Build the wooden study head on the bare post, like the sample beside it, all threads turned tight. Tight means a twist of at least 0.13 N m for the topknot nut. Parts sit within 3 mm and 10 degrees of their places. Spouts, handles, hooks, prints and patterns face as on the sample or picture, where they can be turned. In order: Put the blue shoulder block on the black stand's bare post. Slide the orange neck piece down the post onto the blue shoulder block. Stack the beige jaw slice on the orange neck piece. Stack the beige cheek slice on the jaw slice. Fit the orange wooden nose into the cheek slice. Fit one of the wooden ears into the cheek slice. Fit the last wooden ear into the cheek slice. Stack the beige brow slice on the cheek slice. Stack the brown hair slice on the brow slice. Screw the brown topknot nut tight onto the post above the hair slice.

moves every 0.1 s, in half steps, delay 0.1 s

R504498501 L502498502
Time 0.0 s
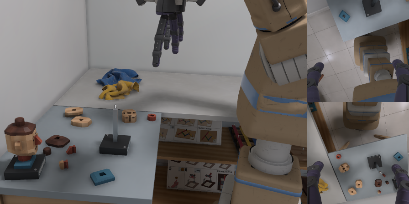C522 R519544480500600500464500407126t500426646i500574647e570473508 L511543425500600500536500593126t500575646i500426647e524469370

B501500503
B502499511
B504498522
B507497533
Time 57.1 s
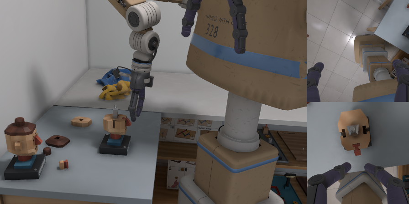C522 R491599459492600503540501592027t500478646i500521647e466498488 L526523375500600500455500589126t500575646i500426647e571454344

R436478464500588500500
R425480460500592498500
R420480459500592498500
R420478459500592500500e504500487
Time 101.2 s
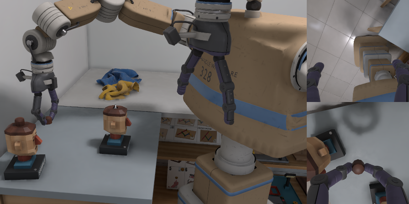C522 R427598452499600500513501599018t500483646i500517646e468514489 L526553375500600500455500589126t500575646i500426647e570485343

R580452521500410498500
R592462522502408498500
R600468523502408498500
R602470522500408498500
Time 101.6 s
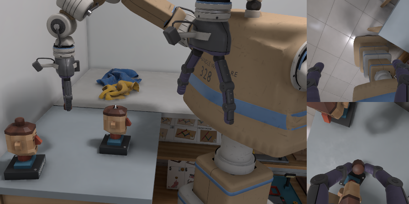C522 R445589456500600500450500586018t500483646i500517646e472502502 L526553375500600500455500589126t500575646i500426647e570485343

R605470524500408498500
R602470522500408498500
R596472522502414498500
R585478520502424498500
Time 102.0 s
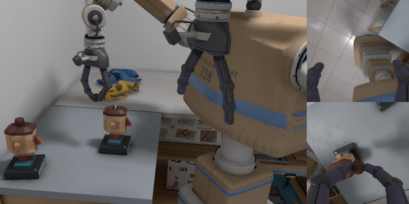C522 R465584461500600500407500538018t500483646i500517646e477494512 L526553375500600500455500589126t500575646i500426647e570485343

R566494513502436498500
R544512507502448498500
R525522503500464498500e496504493
R513522502500478498500
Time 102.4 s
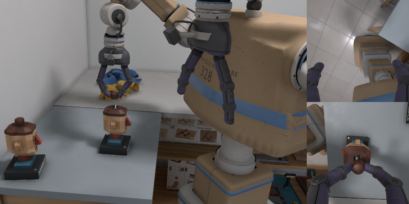C522 R475585463500600500400500500018t500483646i500517646e478493514 L525553375500600500455500589126t500575646i500426647e570485343

R504512501
hold
hold
R502498500500500500500
hold
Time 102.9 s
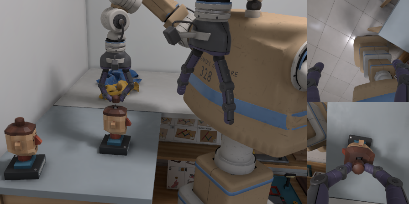C522 R475587463501600500400501496018t500483646i500517646e478494513 L526553375500600500455500589126t500575646i500426647e570485343

R502502498
R502508498500500502500
R502512498
R502512500
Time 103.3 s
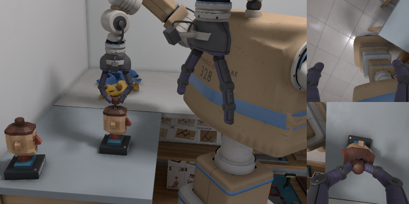C522 R475589462500600501400500495018t500483646i500517646e477494512 L525553375500600500455500589126t500575646i500426647e570485343

R502512502
R502510502
hold
R504500499
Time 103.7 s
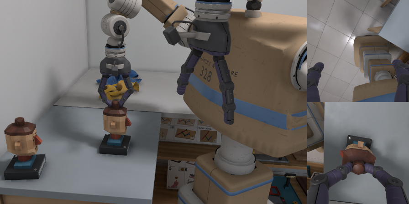C522 R475591463500600501400500496017t500484645i500518646e476495511 L525553375500600500455500589126t500575646i500426647e570485343

hold
hold
R504498499500530500500
R502498500500562500500
R502498500500590500500
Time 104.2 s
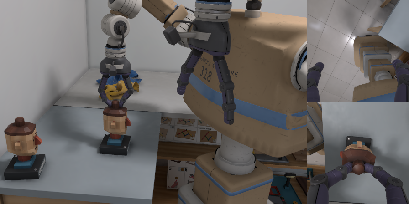C522 R475591463500600501401500516017t500484645i500518646e476496511 L525553375500600500455500589126t500575646i500426647e570485343

R502498500500606500500e496506499
R502498500500614500500
R502498500500616500500
R502498500500616498500e495508503
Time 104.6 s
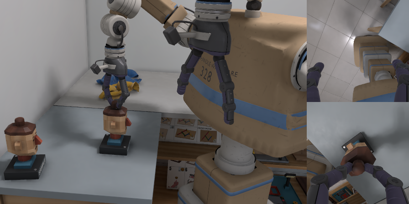C522 R475591462500600501443500582017t500484645i500518646e475498512 L526553375500600500455500589126t500575646i500426647e570485343

R502498502500614498500
R502498502500614500500
R502498502500614500500
R502498502500614500500e496506503
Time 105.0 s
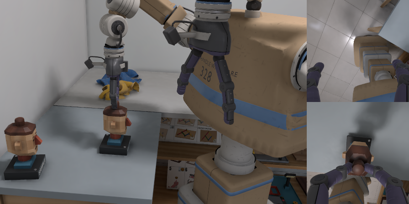C522 R475591463501600500521500598017t500484645i500517646e473499513 L525553375500600500455500589126t500575646i500426647e570485343

R502498502500614500500
R502498502500614500500
R502498502500616500500
R504498501500614500500e498504498
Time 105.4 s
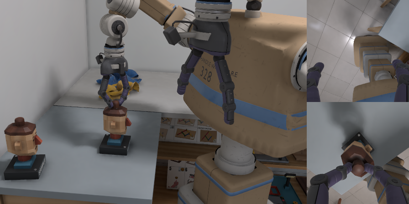C522 R475591463501600499586500551017t500483645i500517646e473501514 L525553375500600500455500589126t500575646i500426647e570485343

R504498501500616500500
R504498501500616500500
R504498501500614500500
R504498501500614500500e497502496
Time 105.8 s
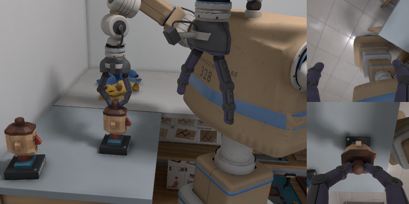C522 R475591463500600499596500471017t500483645i500517646e472502515 L525553375500600500455500589126t500575646i500426647e570485343

R504498501500616500500
R504498501500618500500
R504498501500614498500e497504496
R504498501500614498500
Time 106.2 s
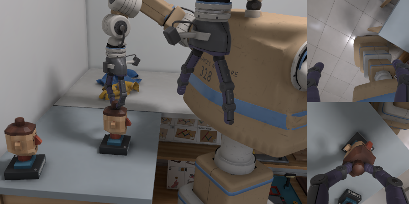C522 R475592463499600499543500410017t500483645i500517646e471502514 L525553375500600500455500589126t500575646i500426647e570485343

R504498501500616500500
R504498499500614500500
R504498499500612500500e498504492
R504498499500600500500
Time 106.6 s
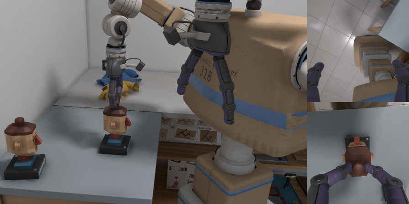C522 R475592463499600500463499407017t500483645i500517646e471503514 L525553375500600500455500589126t500575646i500426647e570485343

R504498499500580500500
R504498499500544500500
R504498501500518500500
hold
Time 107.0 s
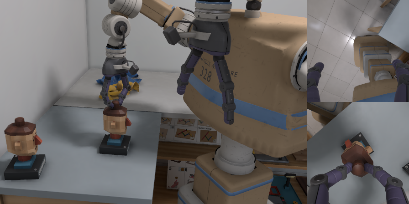C522 R475592463499600500431499428017t500483645i500517646e471504513 L525553375500600500455500589126t500575646i500426647e570485343

hold
R504498499500504500500t500512496i500482493
R504498499500510500500t500504499i500494498
Rt500499500i500501500
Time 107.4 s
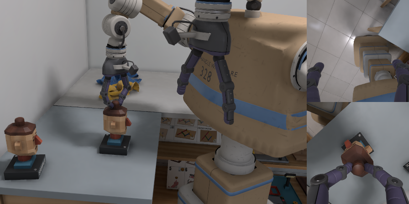C522 R475592463499600500428499430018t500483646i500518646e471504513 L525553375500600500455500589126t500575646i500426647e570485343

R504498499500498500500t500497500i500503500
R504498499500468500500t500495500i500504500
R502498500500438500500t500493500i500505500e502496500
R502496502500408500500i500505500
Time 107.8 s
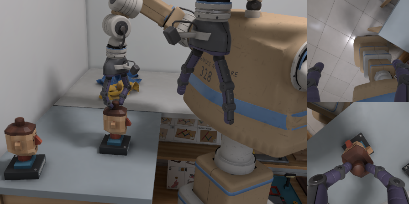C522 R475592463499600500444499417027t500478646i500522647e471504513 L525553375500600500455500589126t500575646i500426647e570485343

R502496502500390500500i500503500
R502498502500380500500i500501500e504494499
R500498500500380500500
R502496500500378500500
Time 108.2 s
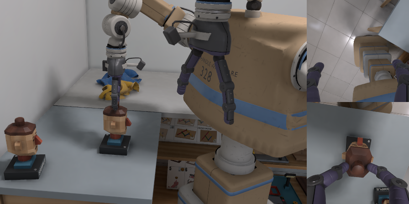C522 R475592463499600499522499402034t500475646i500525647e472502514 L525553375500600500455500589126t500575646i500426647e570485343

R502496500500378500500
R502498502500382502500e504494497
R502498502500380502500
R502496500500382500500
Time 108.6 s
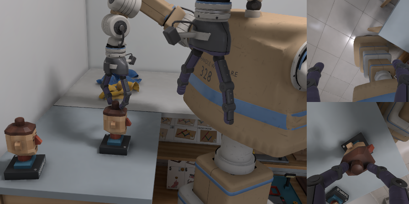C522 R475591463500600499589500455034t500475646i500525647e472502514 L525553375500600500455500589126t500575646i500426647e570485343

R502496500500382500500e503496495
R502498502500380502500
R502498502500378502500
R502498500500382502500e505492493
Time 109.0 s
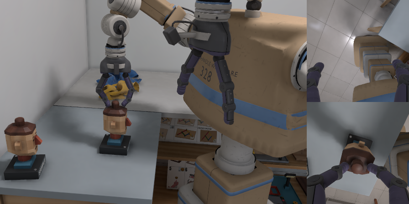C522 R475591463500600499592500538034t500475646i500525647e473501514 L526553375500600500455500589126t500575646i500426647e570485343

R502496500500382500500
R502496502500380500500
R502496502500380500500e503494495
R502498500500380502500
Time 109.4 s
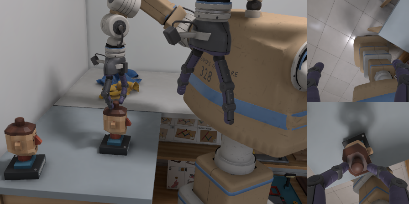C522 R475591463501600500531500595034t500475646i500525647e474499513 L525553375500600500455500589126t500575646i500426647e570485343

R500498500500380502500
R502498500500380500500e505492497
R502496502500382500500
R502496502498382500500
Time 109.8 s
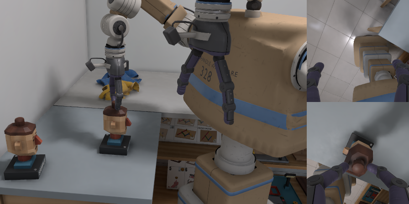C522 R475591463500600500448500585034t500475646i500525647e475497512 L525553375500600500455500589126t500575646i500426647e570485343

R502498500498380500500
R502498500500380500500e505492495
R502498500500384500500t500504500i500495500
R502496502500398500500
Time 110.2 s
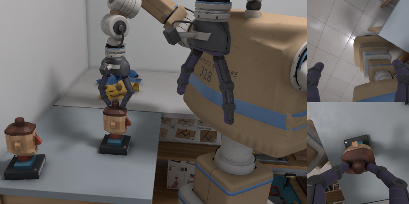C522 R475591463500600500401500516032t500475646i500524647e476496512 L525553375500600500455500589126t500575646i500426647e570485343

R502496502500418500500t500504500i500495500
R502498502500452500500t500504500i500495500
R502498500500482500500t500504500i500495500
Rt500504500i500499500
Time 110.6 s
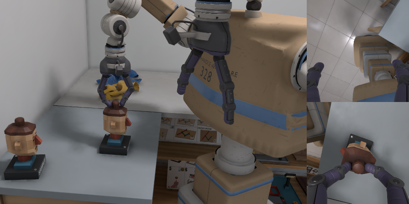C522 R475591463500600500403500478023t500481646i500520647e476496512 L525553375500600500455500589126t500575646i500426647e570485343

Rt500502499i500496498
Rt500508497i500486495
Rt500513494i500477490
R502498500t500515494i500475490
R502498498t500515494
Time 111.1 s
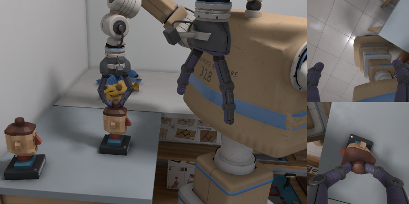C522 R475591463500600500402500478019t500482645i500518646e476496512 L525553375500600500455500589126t500575646i500426647e570485343

hold
Rt500515494
hold
hold
R502498500500530500500
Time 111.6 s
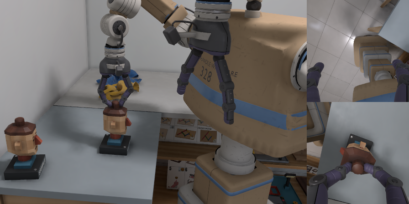C522 R475591463500600500402500478019t500482645i500517646e476496512 L525553375500600500455500589126t500575646i500426647e570485343

R502498500500564500500e500500498
R502496498500592500500
R502496498500608502500
R502498500500616500500
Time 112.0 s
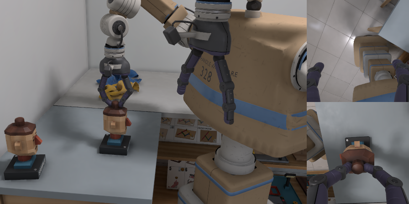C522 R475591463500600500407500538018t500482645i500517646e475497512 L526553375500600500455500589126t500575646i500426647e570485343

R502496500498618500500e495508503
R502496498500618500500
R502498498500618500500
R502496498500620500500e496506499
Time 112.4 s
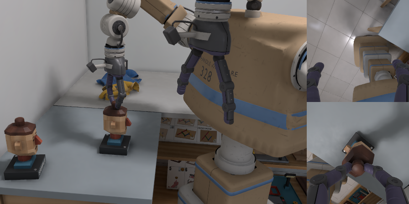C522 R475591463501600500468500595018t500482645i500517646e474499513 L526553375500600500455500589126t500575646i500426647e570485343

R502496500500616502500
R502496498500618502500
R502496498500618500500e496506499
R502498500500620500500
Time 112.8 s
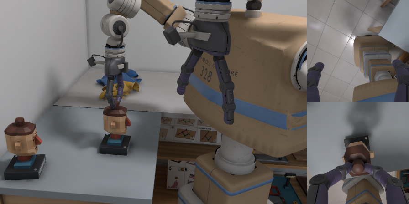C522 R475591463500600500549500587018t500483645i500518646e473500513 L525553375500600500455500589126t500575646i500426647e570485343

R502496500500620500500
R502496500500618500500e498506498
R502496500500618500500
R502496500500618502500
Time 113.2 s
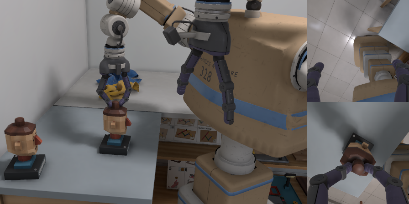C522 R475591463500600500598500520018t500483645i500517646e473501513 L525553375500600500455500589126t500575646i500426647e570485343

R502496498500620500500e496506499
R502496498500620500500
R502496500500622500500
R502496498500620500500e496504499
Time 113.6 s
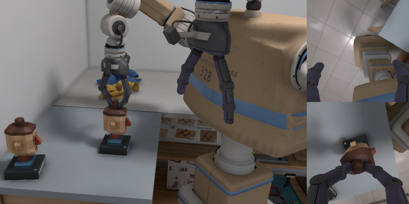C522 R475591463500600500578500437018t500483645i500517646e472502513 L525553375500600500455500589126t500575646i500426647e570485343

R502496498500616500500
R502496498500620502500
R502496500500620500500
R502496500500618500500e498504500
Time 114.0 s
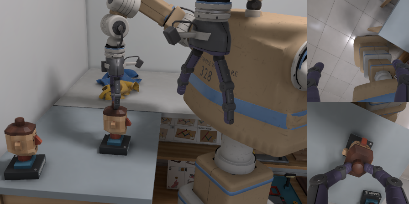C522 R475591463500600500505500400018t500482646i500517646e471504513 L526553375500600500455500589126t500575646i500426647e570485343

R502496500500616500500
R502496500500602500500
R502496500500582500500
R502496500500550500500
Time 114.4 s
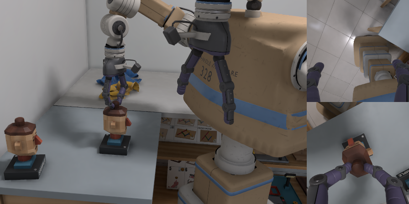C522 R475591463500600500436500423018t500482646i500517646e470505514 L525553375500600500455500589126t500575646i500426647e570485343

hold
hold
hold
R502496500500506500500t500508497i500489496
R502496500500510500500t500499500i500499500
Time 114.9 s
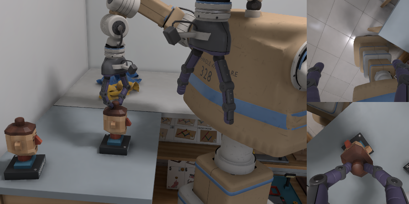C522 R475592463500600500430500428018t500482646i500517646e470505514 L525553375500600500455500589126t500575646i500426647e570485343

R502496500500508500500t500498500i500502500e504494497
R504496499500498502500t500496500i500504500
R504498499500470502500t500495500i500507500
R502498500500438500500t500495500
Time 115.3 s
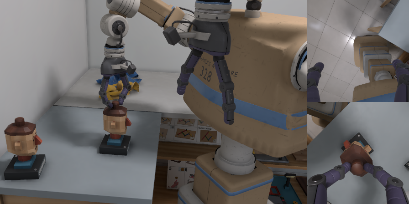C522 R475591462500600500430500429025t500478646i500519646e470504513 L525553375500600500455500589126t500575646i500426647e570485343

R502498502500410500500t500498500
R502498502500390500500e504494499
R502498502500382500500
R502496502500382500500
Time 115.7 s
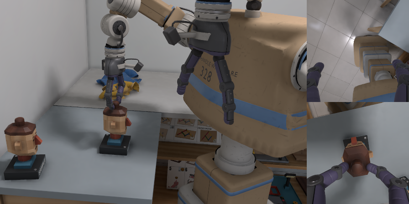C522 R475592463500600500489500401033t500475646i500525647e471503514 L525553375500600500455500589126t500575646i500426647e570485343

R502496500500380500500
R502498500500380502500e503492493
R504498499500382502500
R504498501500380500500
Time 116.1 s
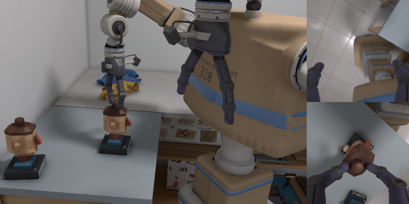C522 R475591462500600500569500427033t500475646i500525647e472502513 L525553375500600500455500589126t500575646i500426647e570484343

R502498502500382500500e504496497
R502498500500382500500
R502498500500378502500
R502498502500380502500e505492497
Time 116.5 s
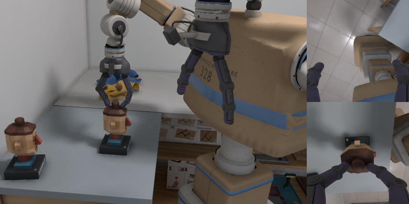C522 R475591462500600500600500505033t500475646i500525647e472501513 L525553375500600500455500589126t500575646i500426647e570485343

R502498502500382500500
R502496500500382500500
R502496500500380500500e504492497
R502498502500382500500
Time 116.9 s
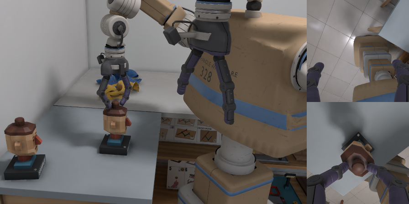C522 R475591462500600500561500579033t500475646i500525647e473500513 L526553375500600500455500589126t500575646i500426647e570485343

R502498500500380500500
R502498502500382500500e504494497
R502498502498382500500
R502498500498382500500
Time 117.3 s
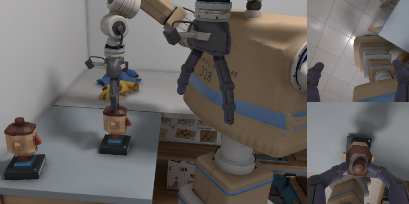C522 R475592463500600500480500598033t500475646i500525647e474498513 L525553375500600500455500589126t500575646i500426647e570485343

R502498500500384502500e505492495
R502496500500380502500
R502496500500378500500
R502498502500384500500t500505500i500495500e504494497
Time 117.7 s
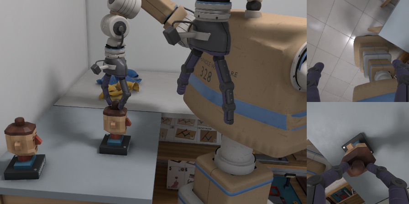C522 R475592462500600500413500549033t500475646i500525647e475497512 L526553375500600500455500589126t500575646i500426647e570485343

R502498502500398500500
R502498502500416500500i500495500
R502498500500450500500t500505500i500495500
Rt500505500i500495500
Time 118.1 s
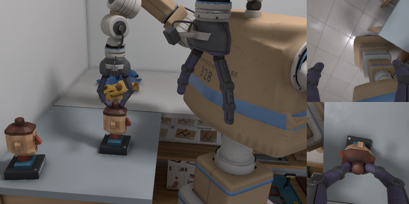C522 R475592462500600500401500484024t500479646i500520647e476496512 L526553375500600500455500589126t500575646i500426647e570485343

Rt500499500i500495500
Rt500503499i500495498
R502498502500506500500t500510496i500486494
R502498502500530500500t500517493i500479490
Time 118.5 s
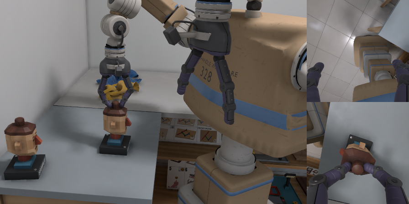C522 R475592462500600500402500481021t500480646i500518647e476496512 L525553375500600500455500589126t500575646i500426647e570485343

R502498502500562500500t500518493i500477490
R502496502500592500500i500477490e498502498
R502496502500608500500
R502496502500614500500
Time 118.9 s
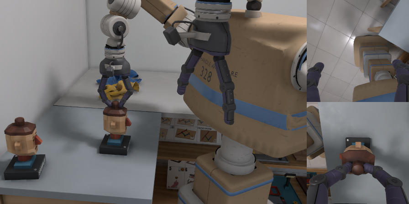C522 R475592462500600500405500530018t500482646i500517646e475497512 L525553375500600500455500589126t500575646i500426647e570485343

R502496502500616500500
R504496501500620500500e496506501
R504496501500618500500
R504496501500620500500
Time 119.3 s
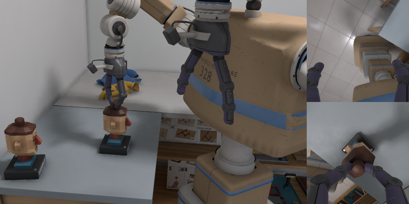C522 R474592463500600500460500592018t500482646i500517646e474499513 L525553375500600500455500589126t500575646i500426647e570485343

R504496499500618500500e496504499
R504496499500620500500
R506496499500618500500
R505496497500618500500e496506499
